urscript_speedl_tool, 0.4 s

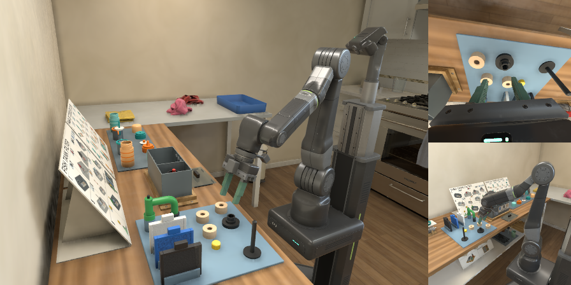R 61 474 831, -31 93 -22, 58 0 -81, 52. Base. Camera 573, 1 34 94, 100 -3 0

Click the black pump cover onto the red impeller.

speedl(in_tool([0.032, 0.035, 0.055, 0.00, 0.00, 0.00]), a=5)
rq_move(135)
set_base([0.000, 0.000, 0.000])
